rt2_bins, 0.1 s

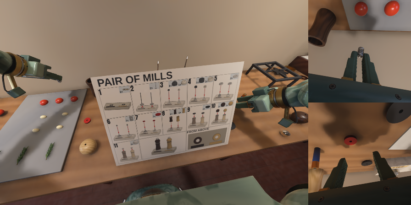R 405 -424 58, 55 26 -79, -41 91 1, 53. L 606 340 139, 58 -17 -79, 28 96 0, 11. Base. Head -9 51. Camera 165 -12 431, 62 -10 -77, -16 -99 0

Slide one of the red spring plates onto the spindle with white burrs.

0 122 123 123 128 127 118 132 127 111 133 128 128 114 254 128 128 128 128 128
